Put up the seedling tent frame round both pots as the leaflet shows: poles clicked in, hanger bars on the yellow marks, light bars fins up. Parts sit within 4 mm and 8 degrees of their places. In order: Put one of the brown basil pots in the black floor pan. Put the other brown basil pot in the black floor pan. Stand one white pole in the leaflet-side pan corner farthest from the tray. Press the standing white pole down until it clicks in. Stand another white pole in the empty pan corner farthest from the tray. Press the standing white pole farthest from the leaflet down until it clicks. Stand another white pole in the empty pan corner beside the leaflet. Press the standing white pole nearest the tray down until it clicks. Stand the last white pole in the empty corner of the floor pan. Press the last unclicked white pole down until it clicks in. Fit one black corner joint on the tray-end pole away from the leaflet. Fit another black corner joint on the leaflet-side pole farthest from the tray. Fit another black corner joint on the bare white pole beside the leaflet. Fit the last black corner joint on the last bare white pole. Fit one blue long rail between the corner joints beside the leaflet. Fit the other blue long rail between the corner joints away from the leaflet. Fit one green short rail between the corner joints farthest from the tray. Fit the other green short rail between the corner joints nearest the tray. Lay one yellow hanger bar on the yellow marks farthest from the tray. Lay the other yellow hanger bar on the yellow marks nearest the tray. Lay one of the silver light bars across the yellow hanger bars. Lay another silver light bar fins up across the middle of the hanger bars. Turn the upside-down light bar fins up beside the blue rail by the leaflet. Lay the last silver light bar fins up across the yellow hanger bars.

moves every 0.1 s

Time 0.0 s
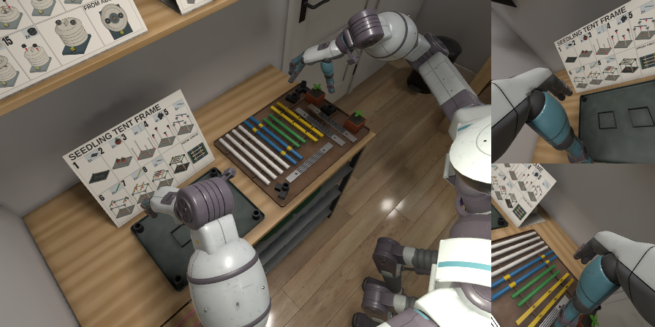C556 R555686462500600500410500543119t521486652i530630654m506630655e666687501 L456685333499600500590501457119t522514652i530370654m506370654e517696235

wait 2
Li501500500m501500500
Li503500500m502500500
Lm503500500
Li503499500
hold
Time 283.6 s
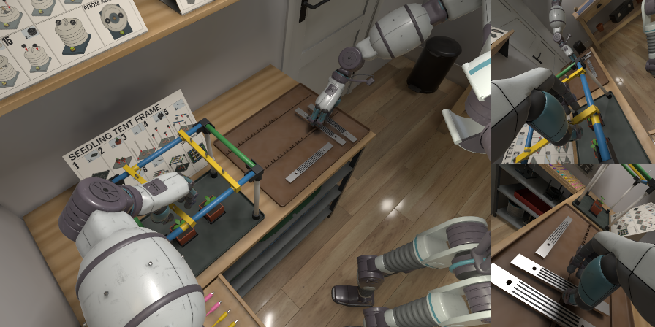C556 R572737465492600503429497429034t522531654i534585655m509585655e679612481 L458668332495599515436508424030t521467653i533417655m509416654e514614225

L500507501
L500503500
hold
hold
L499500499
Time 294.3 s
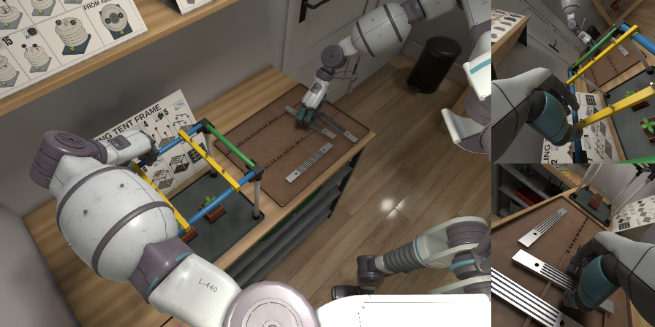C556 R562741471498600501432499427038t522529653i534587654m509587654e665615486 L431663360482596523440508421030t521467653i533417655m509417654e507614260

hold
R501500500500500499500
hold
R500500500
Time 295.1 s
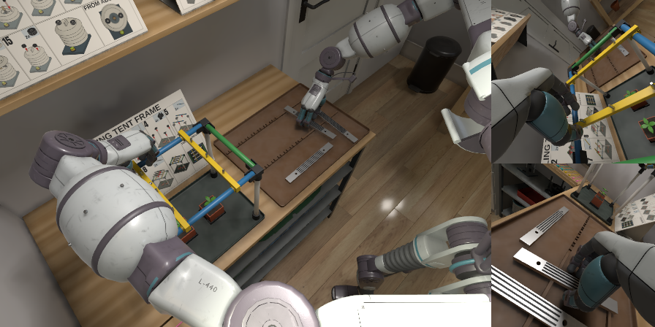C556 R562743471500600501432500427038t522529653i534587654m509587654e662616486 L431663360482596523440508421030t521467653i533417655m509417654e507614260

R500506500
hold
R500501500500499499500
hold
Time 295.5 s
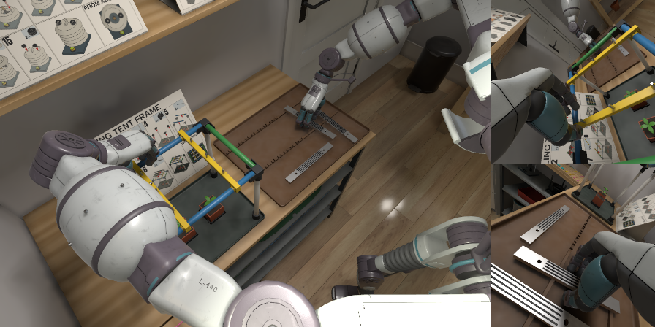C556 R562744471500600501432501426038t522529653i534587654m509587654e661616486 L431663360482596523440508421030t521467653i533417655m509417654e507614260

Rt500503500i500497500m500497500
Rt500506500i500494500m500494500
Rt500509500i500491500m500491500
Rt500511500i500489500m500489500
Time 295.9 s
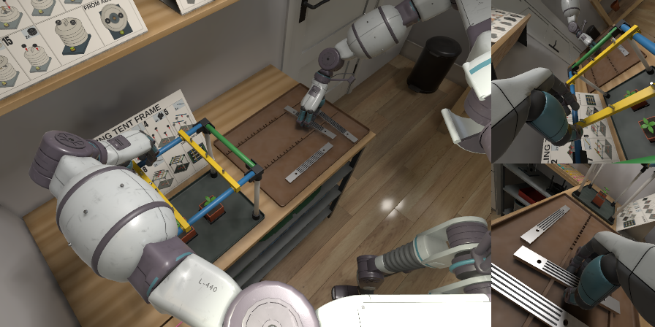C556 R562744471500600501432501426025t522535653i534580655m509580654e661616487 L431663360482596523440508421030t521467653i533417655m509417654e507614260

Rt500501500i500499500m500499500
Rt501512496i499496498m500496497
Rt503527490i498490495m499491494
Rt504535486i497484494m499485493
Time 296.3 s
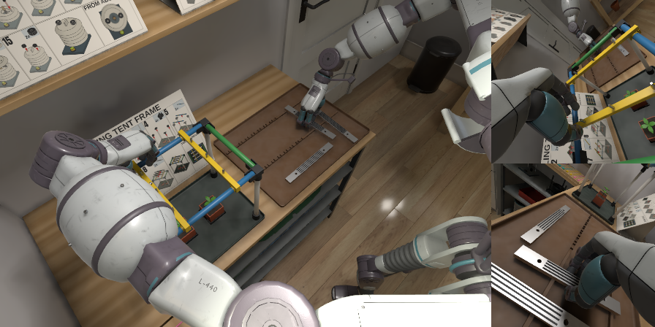C556 R562744471500600501432501426020t522539652i534580654m509579653e661616487 L431663360482596523440508421030t521467653i533417655m509417654e507614260

Rt503531487
Rt503532487i498481494m499483493
hold
hold
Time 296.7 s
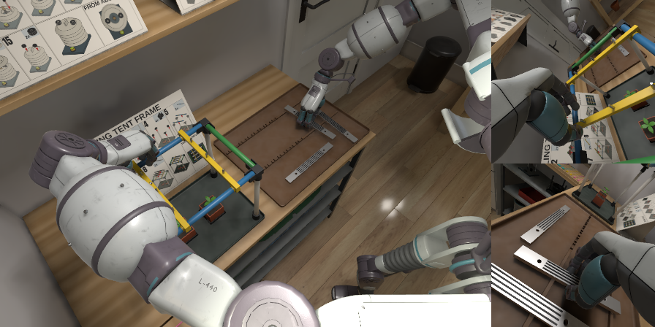C556 R562744471500600501432501426020t522539652i534579654m509579654e661616487 L431663360482596523440508421030t521467653i533417655m509417654e507614260

Ri497482494
R500497500 L501497500t500503500i500497500m500497500
R500491500 L501491499e500492499
R500483499 L505483492500498500500e501488485
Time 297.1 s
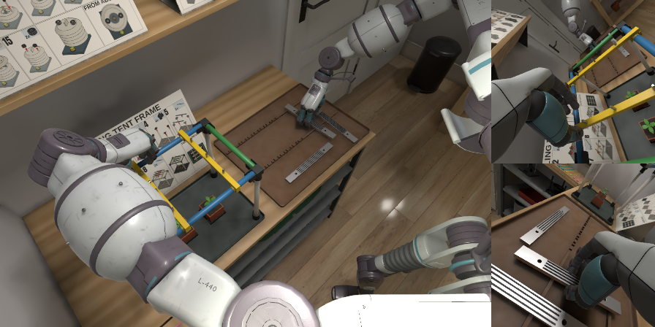C556 R562742471500600501432501427020t522539652i533579654m509579654e662615486 L431661360482596523440508420035t521470653i533414655m509414654e507613260

R500477499 L512477481501495499500e503487463
R495472497 L516478469503491497500e507491444
R485466494 L516483462505486496500e511495434
R474462490 L515490460506483495500e516500431
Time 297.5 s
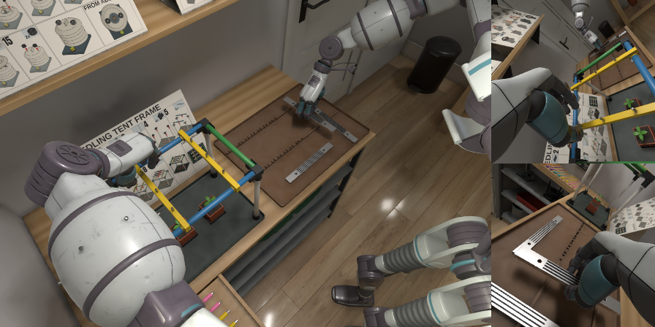C556 R558729470500600501432500427020t522539652i533579654m509579654e666613485 L437653348482595524454513412036t521470653i533414655m509414654e510609240

R467462487 L514496460507482495500e519503433
R463462485 L513500460507483495500e522504437
R463463484 L513502460507483495500e525504441
R463464482 L513505460506482495500e527504445
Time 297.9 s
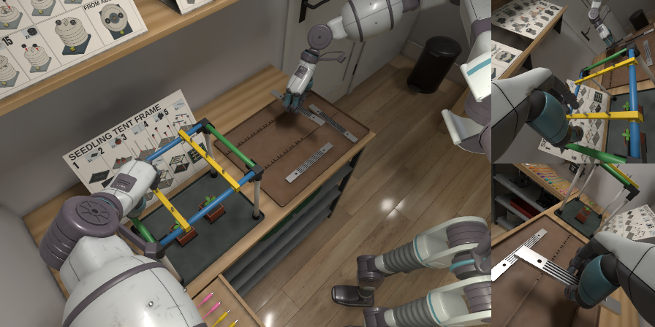C556 R543713463500600500432500426020t522539652i533579654m509579654e661613487 L443653331481594528479524405036t521470653i533414655m509414654e518609213

R463463480 L513505460506482496500e528503449
R464464479 L512507460506483496500e529503452
R464465478 L511509461506483495500e530502456
R464465477500501501500 L510509461506483495500e532500458
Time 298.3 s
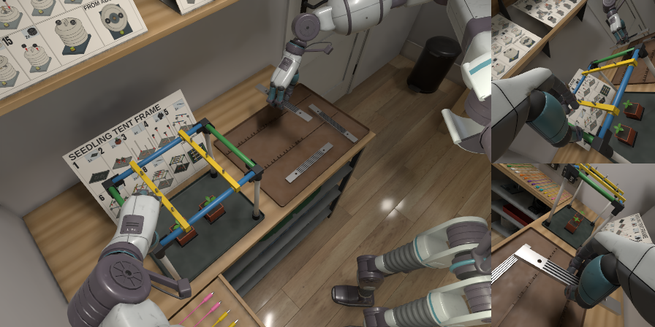C556 R528698454500600500432500427020t522539652i533579654m509579654e651614489 L448656315480593531506532405036t521470653i533414655m509414654e531610193

R464465476 L511508461506483496500e533498461
R465466476500504500500 L511510461506483496500e534498463
R465465475500508500500 L511511462506482495500
R466466473500513500500 L511512461506482495500
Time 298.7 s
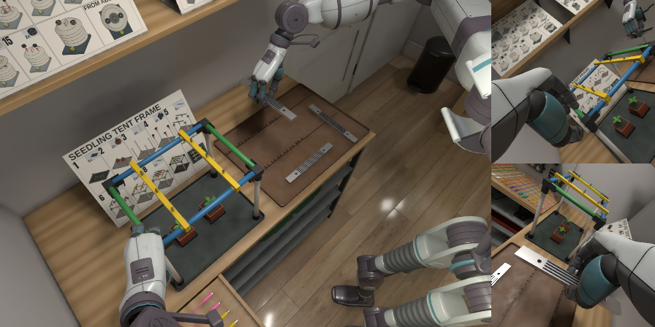C556 R513683443500600500426500433020t522539652i533579654m509579654e639615490 L452660299478592533532539414036t521470653i533414655m509414654e545609177

R468468472500516501500 L511511461505483496500
R469468472500518501500 L511512461505484496500e532491475
R469468472500519501500 L511512460504486497500e532493477
R470469471500519501500 L509511465503490497500e528499481
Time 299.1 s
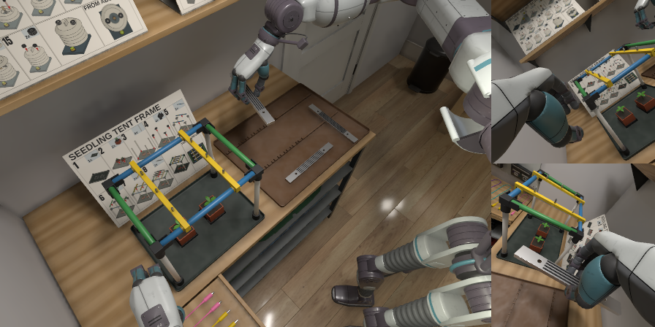C556 R500670431500600499411500454020t522539652i533579654m509579654e628615490 L457665282475591534552542426036t521470653i533414655m509414654e559606166

R470469470500519501500 L505507475e520503487
R471470469500519501500 L503505486500499499500
R471473469500519500500
R472472468500520500500
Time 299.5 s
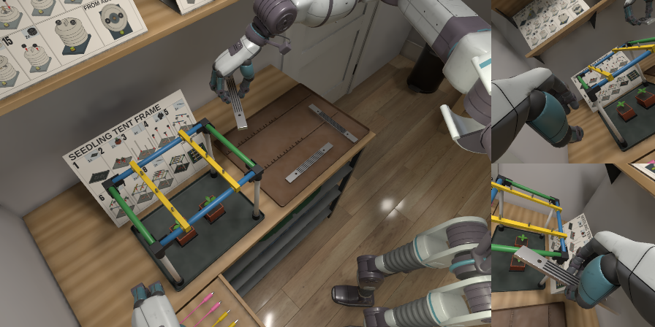C556 R488658418499600499402499480020t522539652i533579654m509579654e612614488 L458667277475591534554543427036t521470653i533414655m509414654e565608162

R473472466500520501500e450491488
R474473464500519501500
R474473463500519500500
R475474462500519500500 L500500499
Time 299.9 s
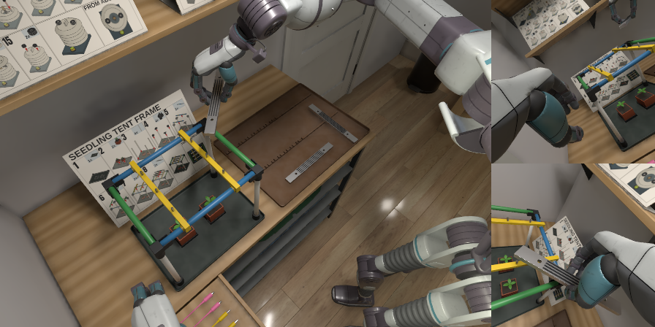C556 R476646403499600498400499508020t522539652i533579654m509579654e590610482 L458666277475591534554542427036t521470653i533414655m509414654e564608162

R476477461500519500500
R476480459501519500500e444483470
R476482458501519500500e444482465
R478486456501519500500e445484461
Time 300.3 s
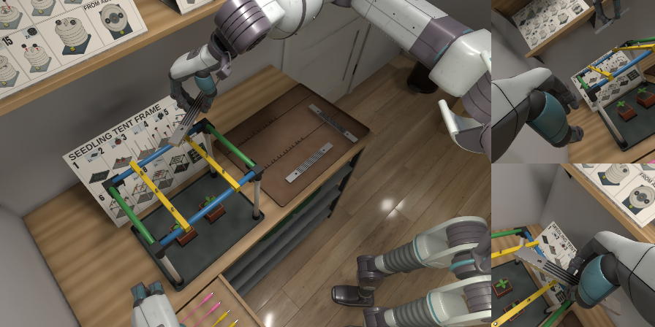C556 R466638386498600498406499535020t522539652i533579654m509579654e566604470 L457667277475591534554542427036t521470653i533414655m509414654e565607162

R480491454500519500500e447488458
R481500453500519500500e449491455
R483509454501519500500e453495453
R487524460501517500500e460503457 L500499500
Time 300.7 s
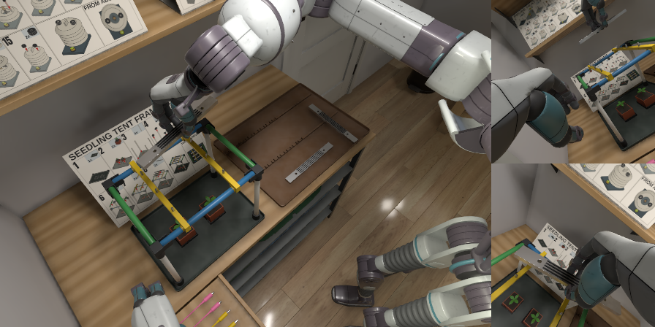C556 R459639367498600498420500560020t522539652i533579654m509579654e545600451 L458667277475591534554542427036t521470653i533414655m509414654e564608162

R491537468500515500500e469512465
R495546479500512500500t502532487e478520476
R497545489500508501500e487520486
R500537496500504500500
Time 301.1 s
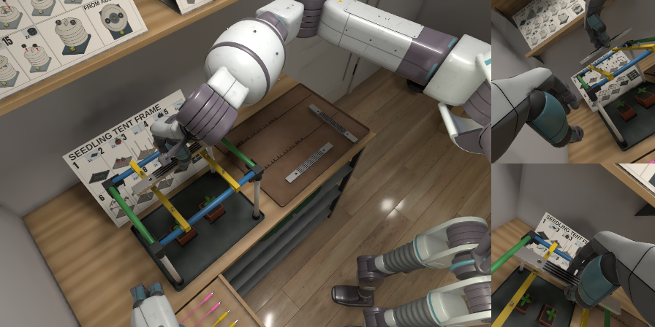C556 R457658359498600498430500571020t521539652i533579654m509579654e535607440 L457667277475591534554542427036t521470653i533414655m509414654e565608162

R501526500
R501513500
hold
R500501500
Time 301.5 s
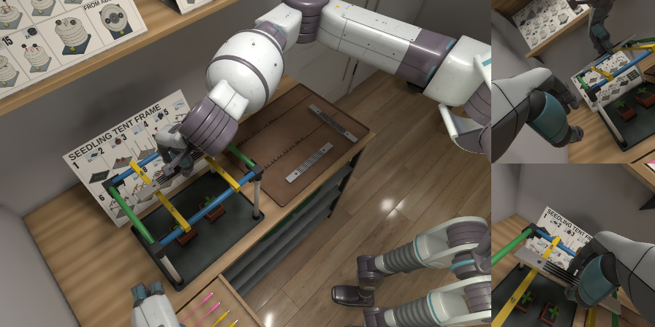C556 R457663359498600498430500572020t521539652i533579654m509579654e535611440 L458667277475591534554542427036t521470653i533414655m509414654e565608162

hold
hold
hold
R500499500500500501500
R500500500502501502500
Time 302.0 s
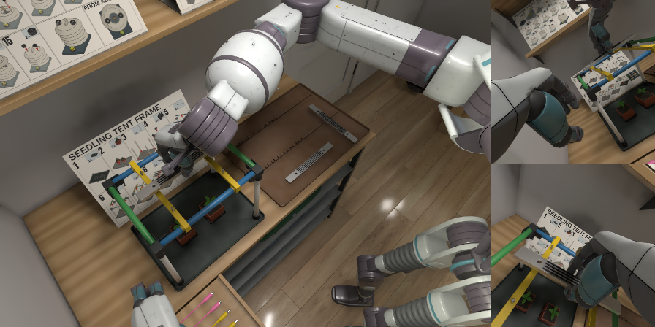C556 R457663359498600498430500572020t521539652i533579654m509579654e535611440 L458667277475591534554542427036t521470653i533414655m509414654e565608162

R501502500503502503500
R501503499502502502500
R500504499501501501500
R500504500
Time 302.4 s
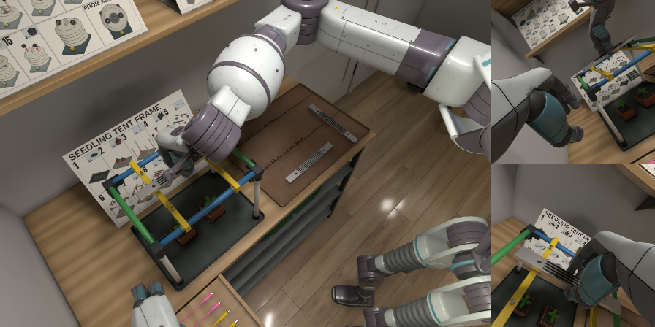C556 R457664359495600501432496573020t521539652i533579654m509579654e534611439 L458667277475591534554542427036t521470653i533414655m509414654e565608162

R500505500
R500504500
R500504500
R500505500
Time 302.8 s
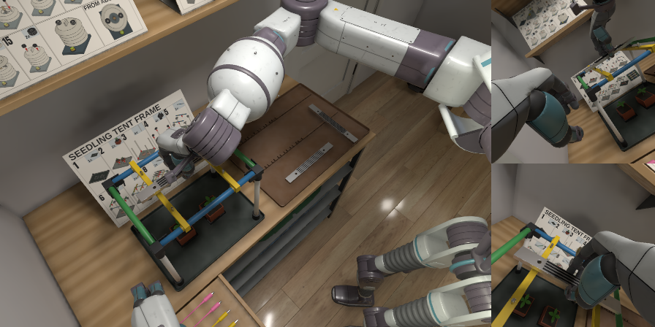C556 R457666359495600501432496573020t521539652i533579654m509579654e534612439 L458667277475591534554542427036t521470653i533414655m509414654e565608162

R500505500
R500504500
R500504500
R501504500
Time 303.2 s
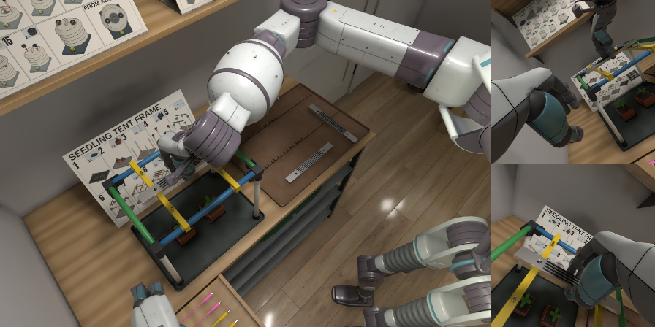C556 R457668359495600501432496573020t521539652i533579654m509579654e534613439 L458667277475591534554542427036t521470653i533414655m509414654e565608162

R501504500
hold
R500500500
hold
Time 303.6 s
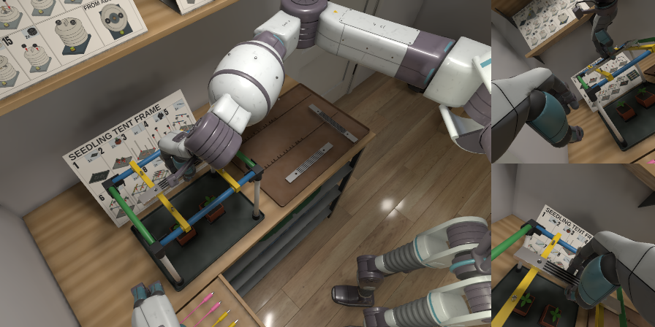C556 R457669359495600501432496573020t521539652i533579654m509579654e534614439 L458667277475591534554542427036t521470653i533414655m509414654e565608162

hold
hold
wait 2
Rt503529490i498484495m499484494
R500499500t501513496i499493498m500493497
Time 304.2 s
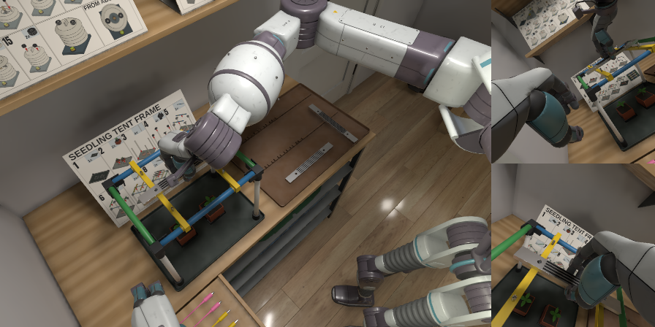C556 R457669359495600501432496573020t521539652i533579654m509579654e534614439 L458667277475591534554542427036t521470653i533414655m509414654e565608162

R500494500t500499500i500501500m500499500
R500487500t500501500i500499500m500499500
R500479501t500501500i500501500m500500499
R501474503500499500500t500501500m500501500
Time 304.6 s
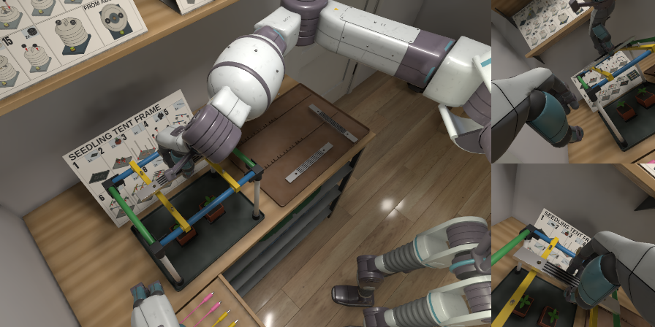C556 R457662359495600501432495573024t521536653i533580654m509580654e534612439 L458667277475591534554542427036t521470653i533414655m509414654e565608162

R505470513500497500500t500500499i500502499m500502499e510484513
R511469525501494500500t500496499i500505500m500505500e520483525
R518479538501489500500t500493500i500506500m500506500e534489540
R523492545500485499500e545498549
